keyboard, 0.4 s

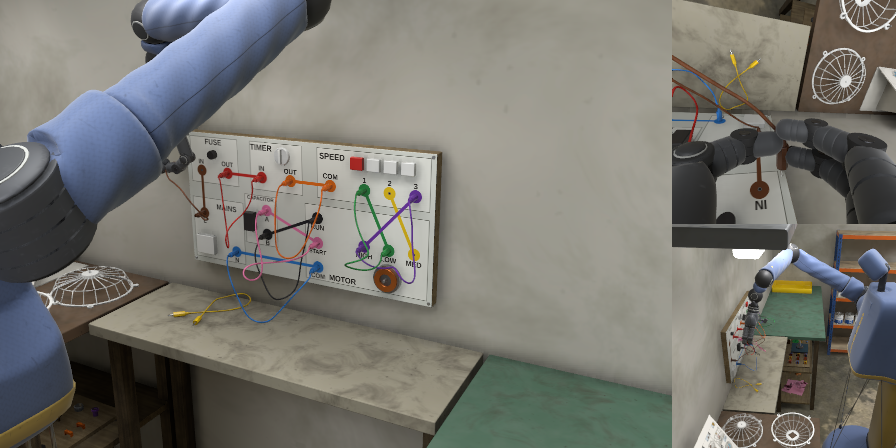R -403 344 1562, -12 96 25, -89 -21 40, 0, tips 0 -13 159, 15 2 160, -15 13 161. Base. Camera 1526, 0 29 96, 100 1 0

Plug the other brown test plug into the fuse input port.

> d29 f16 w19 i4 e8 j6 thumb 0 6 -5 index 0 -5 -4 middle 0 -5 -3 B 0 0 0.1
